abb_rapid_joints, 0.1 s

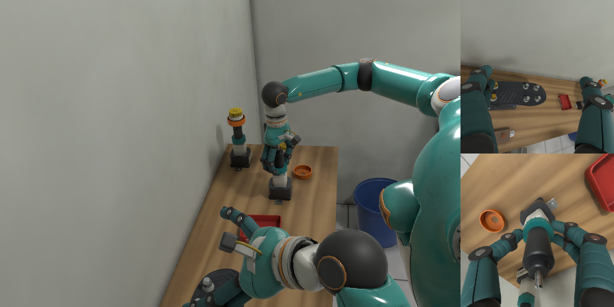R joints 73 66 -51 100 -96 95 164, 491 -276 910, -1 -1 -100, 45 89 -1, 40, tips 0 -29 145, 12 28 146, -12 29 147. L joints 5 80 53 134 87 -72 145, 416 348 1189, 83 -27 -48, -3 -90 43, 126, tips 0 75 145, 12 -74 147, -12 -74 147. Torso joints 458. Base. Camera 198 722 1650, 34 -76 -55, -93 -34 -11
T_ROB_R: MoveAbsJ [72.6,66.3,-50.9,99.7,-96.4,95.3,164.3], vmax, fine, tool0;
T_ROB_R: g_MoveTo 40.2;
T_ROB_R: Set_thumb [0.0,-28.8,145.2];
T_ROB_R: Set_index [11.5,27.8,146.1];
T_ROB_R: Set_middle [-11.5,29.2,146.5];
T_ROB_L: MoveAbsJ [4.7,79.7,52.7,134.3,86.8,-71.9,145.0], vmax, fine, tool0;
T_ROB_L: g_MoveTo 126.1;
T_ROB_L: Set_thumb [0.0,75.1,145.4];
T_ROB_L: Set_index [11.5,-74.1,146.5];
T_ROB_L: Set_middle [-11.5,-74.1,146.5];
Set_torso [457.5];
Set_base [0.0,0.0,0.0];

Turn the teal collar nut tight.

T_ROB_R: MoveAbsJ [72.6,66.4,-51.0,99.7,-96.4,95.2,161.9], vmax, fine, tool0;
T_ROB_R: g_MoveTo 42.3;
T_ROB_R: Set_thumb [0.0,-29.4,145.0];
T_ROB_R: Set_index [11.5,29.8,146.1];
T_ROB_R: Set_middle [-11.5,31.2,146.5];
